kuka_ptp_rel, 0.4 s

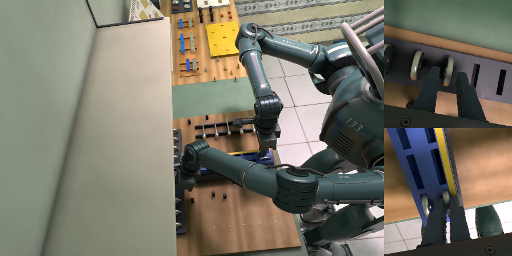R joints 108 21 -95 115 -74 84 -87, 337 -19 104, 0 1 -100, 0 -100 -1, 6. L joints 110 8 -126 68 -79 54 -123, 638 55 60, 42 -1 -91, -2 -100 1, 22. Torso joints 250. Base. Camera 522 566 969, 4 -64 -77, -99 7 -11

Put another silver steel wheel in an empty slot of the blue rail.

R: GRIP(17.5)
L: GRIP(0.5)
